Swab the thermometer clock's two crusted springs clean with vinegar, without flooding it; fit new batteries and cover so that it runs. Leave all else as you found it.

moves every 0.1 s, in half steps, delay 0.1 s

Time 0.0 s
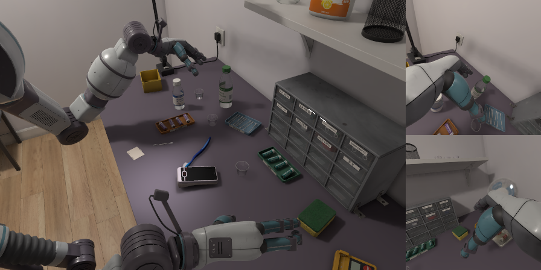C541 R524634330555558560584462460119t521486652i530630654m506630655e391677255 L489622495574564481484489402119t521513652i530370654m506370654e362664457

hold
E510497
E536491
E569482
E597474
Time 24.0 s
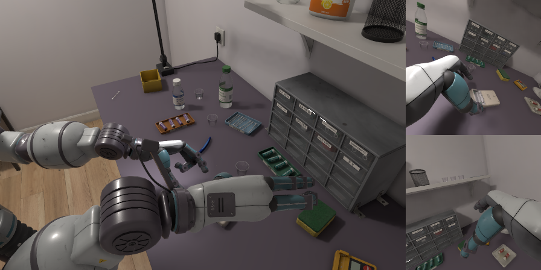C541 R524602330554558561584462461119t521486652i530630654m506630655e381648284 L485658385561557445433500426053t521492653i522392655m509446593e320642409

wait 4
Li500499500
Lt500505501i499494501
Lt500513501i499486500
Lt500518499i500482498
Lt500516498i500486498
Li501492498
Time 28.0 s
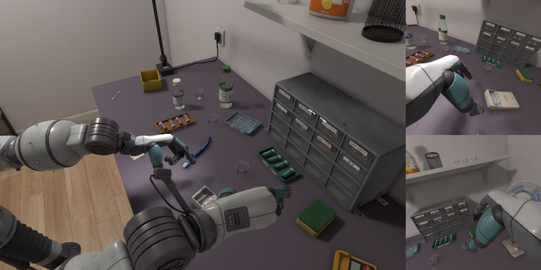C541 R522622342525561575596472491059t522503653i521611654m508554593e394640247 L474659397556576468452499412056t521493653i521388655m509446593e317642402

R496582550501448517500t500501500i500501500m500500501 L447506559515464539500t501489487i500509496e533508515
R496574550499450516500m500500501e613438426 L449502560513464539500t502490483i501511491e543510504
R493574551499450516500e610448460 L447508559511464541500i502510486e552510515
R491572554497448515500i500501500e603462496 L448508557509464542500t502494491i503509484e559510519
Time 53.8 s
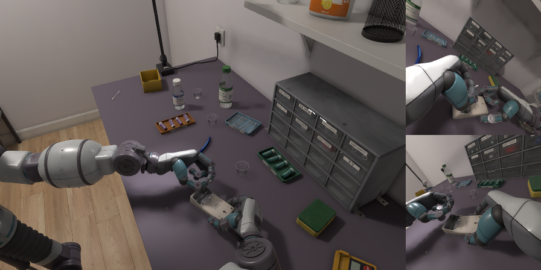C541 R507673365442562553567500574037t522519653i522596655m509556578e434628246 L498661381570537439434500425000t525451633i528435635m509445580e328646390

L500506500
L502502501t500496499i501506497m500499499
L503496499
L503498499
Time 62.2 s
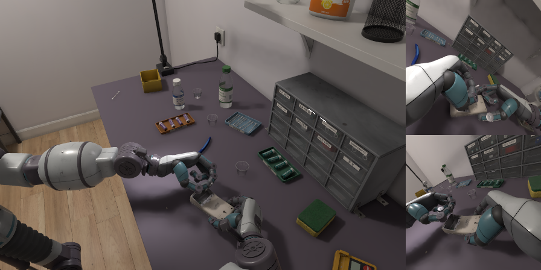C541 R507673365442562553567500574037t522519653i522596655m509556578e434628246 L499662379570538439434500425000t525451633i529436635m509445579e328646388

L499498502
L499504502
L502502501
L503496499
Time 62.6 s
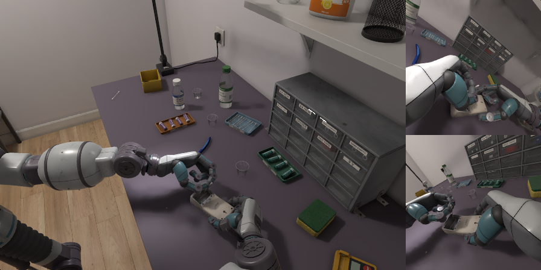C541 R507673365442562553567500574037t522519653i522596655m509556578e434628246 L499662379570538439434500425000t525451633i529436635m509445579e328646388

L503498499
L500504500
L500502500
L501496498
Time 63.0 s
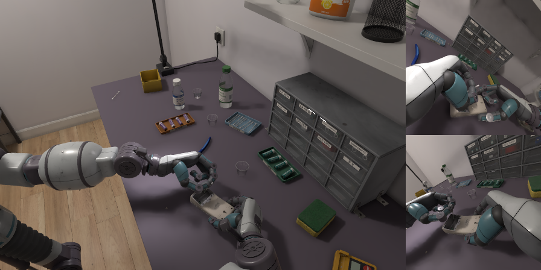C541 R507673365442562553567500574037t523519653i522596655m509556578e434628246 L499662379570538439434500425000t525451633i529436635m509445579e329646388

L502498501
L500506500
L495504497
L492492490t499498499i500504497m500500501
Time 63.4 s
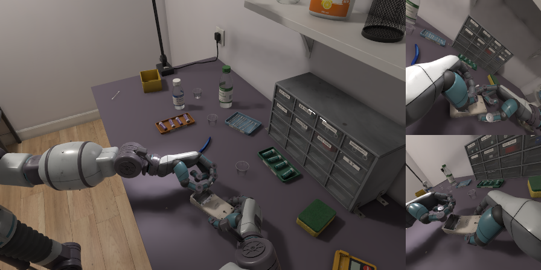C541 R507673365442562553567500574037t522519653i522596655m509556578e434628246 L499662379570538439434500425000t525451633i529436635m509445579e328646388

L494478484m500500502
L497470479
L501484469
L500506464m500501502e497498486
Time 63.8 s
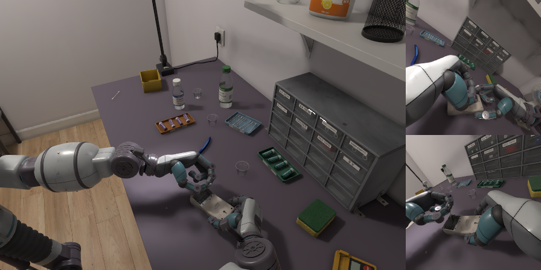C541 R507673365442562553567500574037t522519653i522596655m509556578e434628246 L498658375570538439434500425000t525451633i528436635m509445581e328646382

L494524472e493498507
L490528489
L488524497
L490510493m500500502
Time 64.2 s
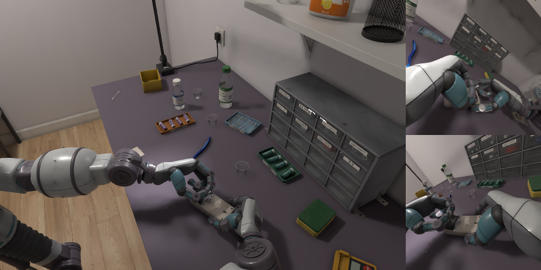C541 R507673365442562553567500574037t522519653i522596655m509556578e434628246 L497663371570538439434500425000t525451633i528436635m509446582e326645383

L495500492
L499494494
L500498500
L499504502
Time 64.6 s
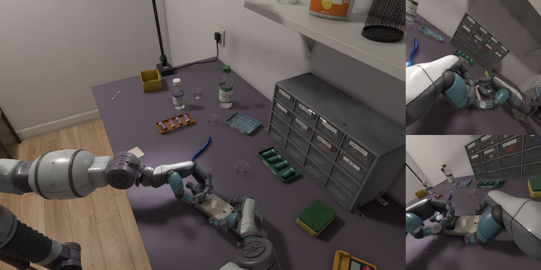C541 R507673365442562553567500574037t522519653i522596655m509556578e434628246 L496663369570538439434500425000t524451633i528436635m509446584e325645382

L500502500
L502496497
L501498498
L498504499
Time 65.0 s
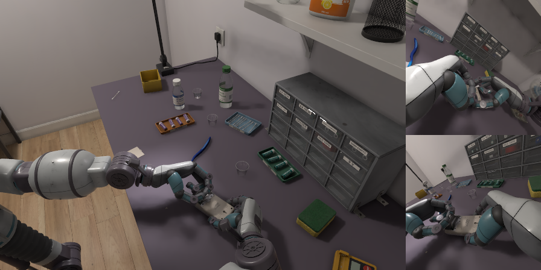C541 R507673365442562553567500574037t522519653i522596655m509556578e434628246 L496663369570538439434500425000t524451633i528436635m509446584e326645382

L497502501
L497494501
L499498502
L499506502
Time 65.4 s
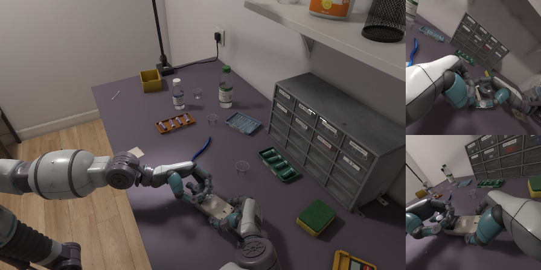C541 R507673365442562553567500574037t522519653i522596655m509556578e434628246 L495662369570538439434500425000t524451633i528436635m509446584e325645382

L500502500
L501494498
L501498498
L500506500
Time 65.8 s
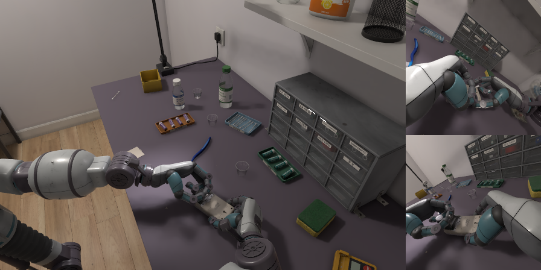C541 R507673365442562553567500574037t522519653i522596655m509556578e434628246 L495662369570538439434500425000t524451633i528436635m509446584e325645382

L500502500
L501494498
L502494497
hold
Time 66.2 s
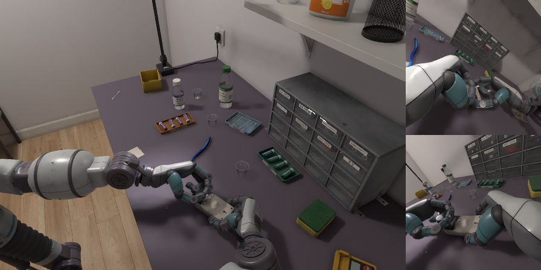C541 R507673365442562553567500574037t522519653i522596655m509556578e434628246 L496662369570538439434500425000t524451633i528436635m509446584e325645382

hold
hold
L499504502
L499508502
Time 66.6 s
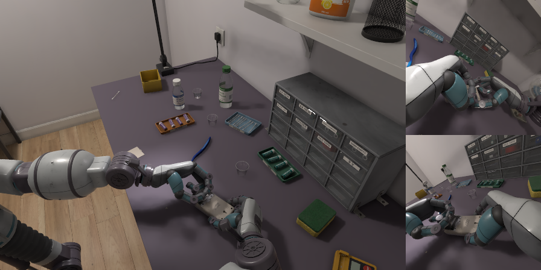C541 R507673365442562553567500574037t522519653i522596655m509556578e434628246 L496663369570538439434500425000t524451633i528436635m509446584e325645382

L497502501
L497494501
L497498501
L499506502
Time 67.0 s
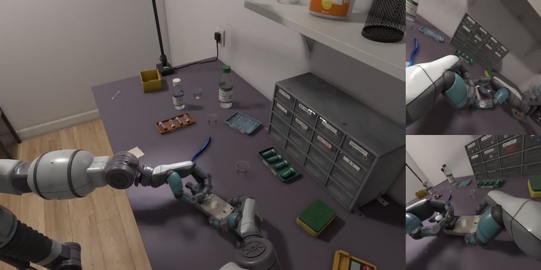C541 R507673365442562553567500574037t522519653i522596655m509556578e434628246 L495663369570538439434500425000t524451633i528436635m509446584e325645382

L500502500
L503494499
L501498498
L500506500
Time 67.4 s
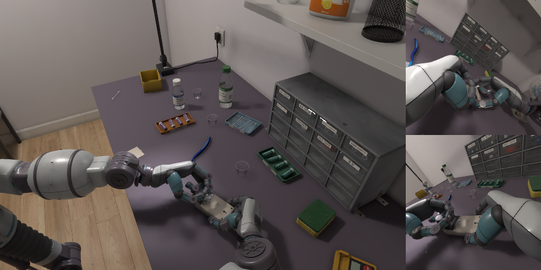C541 R507673365442562553567500574037t522519653i522596655m509556578e434628246 L495663369570538439434500425000t524451633i528436635m509446584e325645382

L498502499
L501494498
L501498498
L500506500
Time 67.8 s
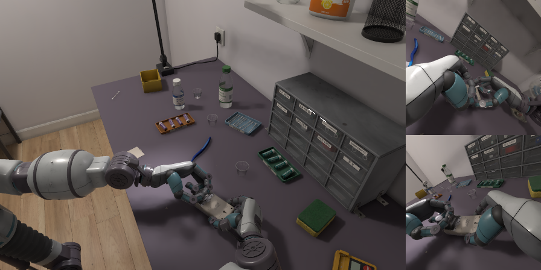C541 R507673365442562553567500574037t522519653i522596655m509556578e434628246 L495663369570538439434500425000t524451633i528436635m509446584e325645381

L497502501
Rt504534493 L500494500
L500498500
L499506502
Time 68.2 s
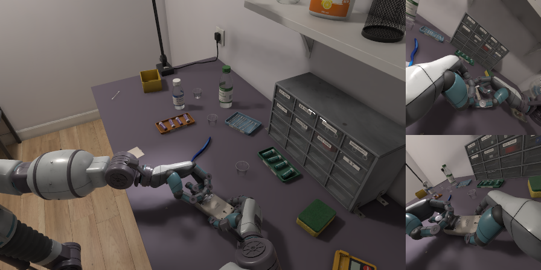C541 R507673365442562553567500574037t523519653i522596655m509556578e434628246 L495662369570538439434500425000t524451633i528436635m509446584e325645381

L498504499
L501494498
L501498498
L500504500
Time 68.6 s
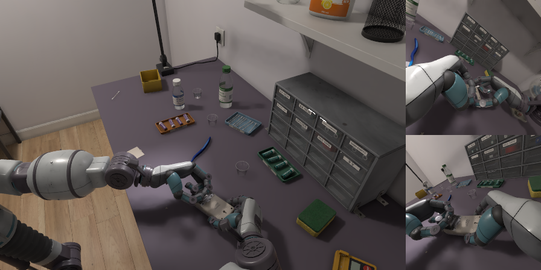C541 R507673365442562553567500574037t523519653i522596655m509556578e434628246 L495663369570538439434500425000t524451633i528436635m509446584e325645381

L500504500
L501496498
L501498498
L500504500
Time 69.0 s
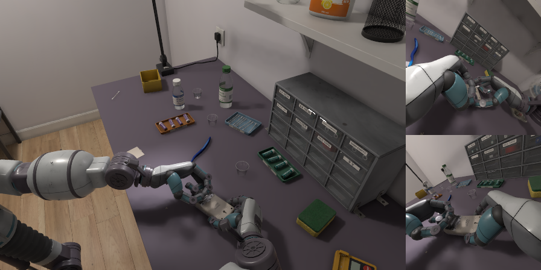C541 R507673365442562553567500574037t523519653i522596655m509556578e434628246 L495663369570538439434500425000t524451633i528436635m509446584e325645381

L504502505
L510492511
L512474510
L507464512
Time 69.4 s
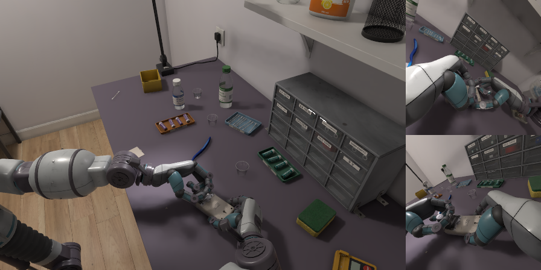C541 R507673365442562553567500574037t523519653i522596655m509556578e434628246 L497661370570538439434500425000t524451633i528436635m509446584e326645382

L488462518e488500526
L471470529e470496538
L467478529e469494532
L477484521e477494521
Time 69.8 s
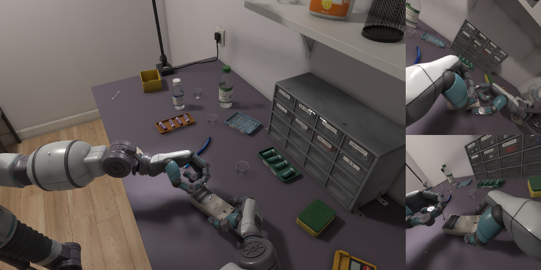C541 R507673365442562553567500574037t523519653i522596655m509556578e434628246 L492654375570538439434500425000t524451633i528436635m509446584e322645388

Rt502534493 L489494510e488496511
Le497500505
hold
hold
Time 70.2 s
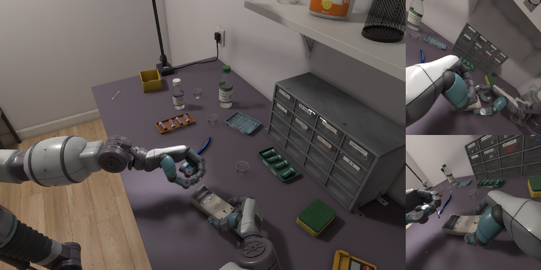C541 R507673365442562553567500574037t523519653i522596655m509556578e434628246 L491654376570538439434500425000t524451633i528436635m509446584e321644389

hold
hold
hold
L497500508503498502500
L491500518505494508500
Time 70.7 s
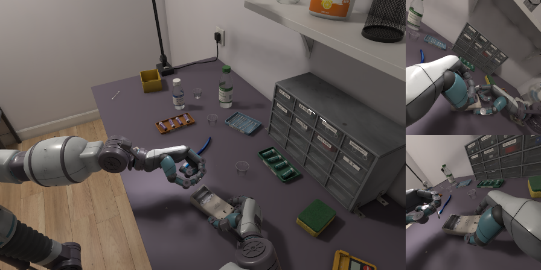C541 R507673365442562553567500574037t523519653i522596655m509556578e434628246 L491653377570539440435500424000t524451633i528436635m509446584e321644389

L481500533509486515500e490496472
L474502547515480522500e490496479
L466504566521474530500e493498500
L462506576521470538500e502500525
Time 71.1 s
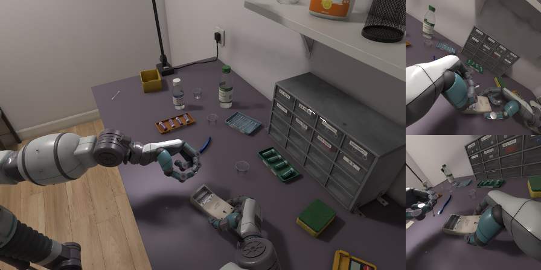C541 R507673365442562553567500574037t523519653i522596655m509556578e434628246 L486655387570554453445499416000t524451633i528436635m509446584e319644386

L461508582521468540500e514504555
L461512585520468542500e528504581
L460518584516468544500e541504601
L463514586514468545500e554504586
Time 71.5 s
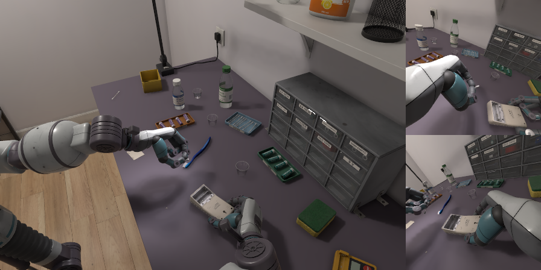C541 R507672365442562553567500574037t523519653i522596655m509556578e434628246 L477658405559577477466497406000t524451633i528436635m509446584e323644401

Rt501534492 L463520586513468546500e561508542
L466520585513470546500e566510517
L464524584510470547500e570506524
L466528585507468548500e573504527
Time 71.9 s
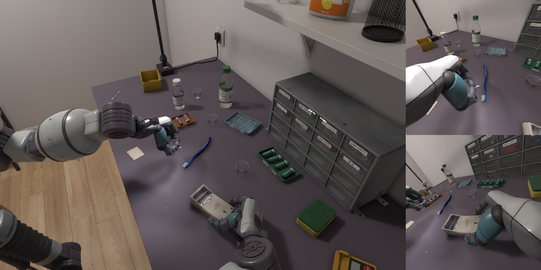C541 R507673365442562553567500574037t522519653i522596655m509556578e434628246 L468663424536593494489498401000t524451633i528436635m509446584e334646408

L466532588504468548500e576504519
L469536585501470546500e575502513
L475534567501474539500e561500513
L483532548500482529500e544498512
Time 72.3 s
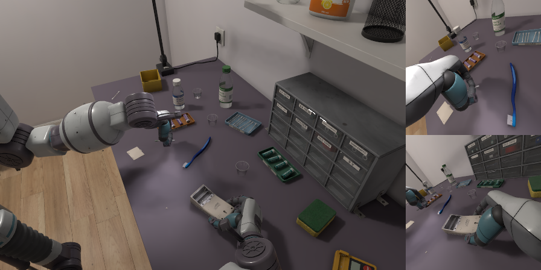C541 R507673365442562553567500574037t522519653i522596655m509556578e434628246 L460670441508600499511498401000t524451633i528436635m509446584e347646411

L490534527501490517500e522500507
L495534511e505500503
L499528502e497498508
L500522500e495496516
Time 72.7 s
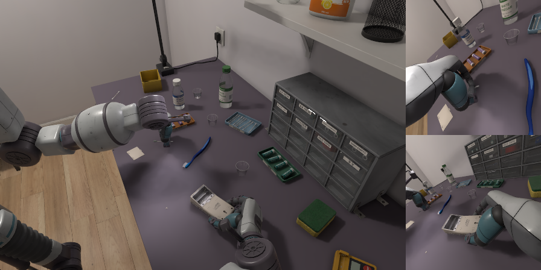C541 R507673365442562553567500574037t522519653i522596655m509556578e434628246 L459676444500600500516500401000t524451633i528436635m509446584e350646412

L500514500e497496512
L500506500
hold
hold
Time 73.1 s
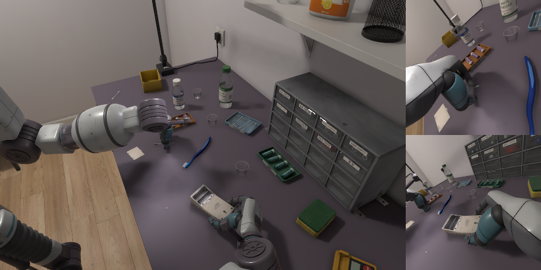C541 R507673365442562553567500574037t522519653i522596655m509556578e434628246 L459678444501600500516500401000t524451633i528436635m509446584e349645414

Lt500499499i500502499
Lt500500501i500501500
Lt500501500i500499500
Lt500501500
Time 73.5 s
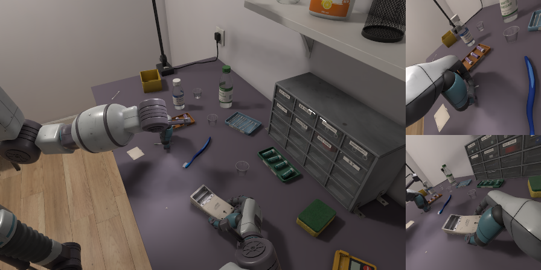C541 R507673365442562553567500574037t522519653i522596655m509556578e434628246 L459678444501600500516500401000t524451633i528436635m509446584e349645414

Lt500502500i500498500
Lt500502500i500498500
Lt500506500i499493500
Lt500509500i498487501m500500504
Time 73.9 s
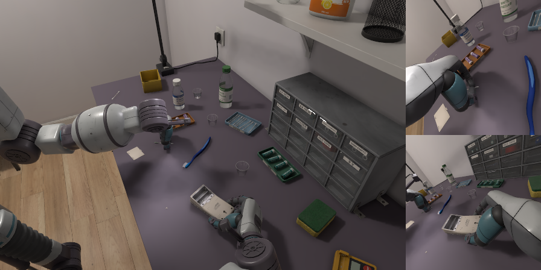C541 R507673365442562553567500574037t522519653i522596655m509556578e434628246 L459678444500600500516500401000t524454633i528433634m509446584e349645414

Lt500512502i497482501m500500506
Lt500510501i497484501m500500507
Lt500506500i498488500
Li499493501m500500503
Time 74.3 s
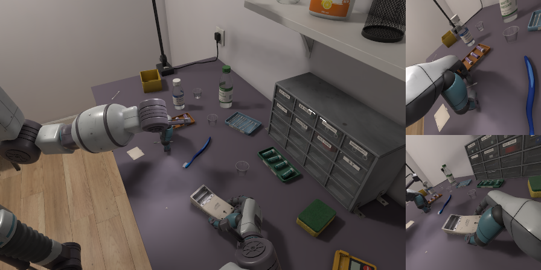C541 R507673365442562553567500574037t522519653i522596655m509556578e434628246 L459678444501600500516500401014t524465634i526416634m509446591e349645414

Lt501499500i500501501
Lt500498500
Li500504501
Li500504501
Rt503534493 Lt500501499i500500501
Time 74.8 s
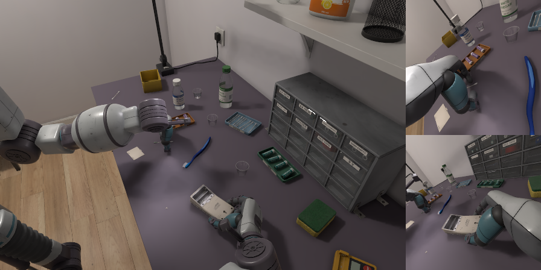C541 R507673365442562553567500574037t522519653i522596655m509556578e434628246 L459678444501600500516500401012t524464633i526417635m509446593e349645414

Lt500498499i500501500m500500498
Lt501496499i501503499m500501496
L501492498t500497499i500502499
L503474499t500505501i499496501m500500499
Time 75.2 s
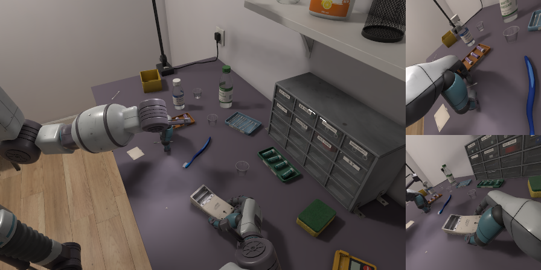C541 R507673365442562553567500574037t522519653i522596655m509556578e434628246 L459677444500600500516500401008t524461632i526420634m509446589e349645414

L525458495499510504500t500513503i498488503m500499503
L561452483501526510500t500515504i498487503m500499504
L592454472502540516500t500511502e595490524
L611458465503546521500
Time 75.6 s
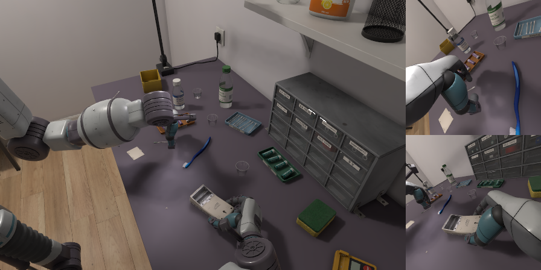C541 R506672365442562553567500574037t522519653i522596655m509556578e434628246 L469668441494600501500501400029t524476636i524408637m509446593e361644418

L618464462503550521500
L621468465504552519500
L618478465505552518500
L618484465506550516500e598462521
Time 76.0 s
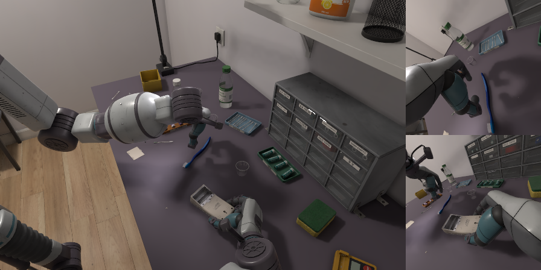C541 R507673365442562553567500574037t522519653i522596655m509556578e434628246 L493662434480597510464502407031t524477635i524407637m509446593e384638422

L618492465509550515500
L619498468510552514500
L619504468511552512500
L621506469511552512500
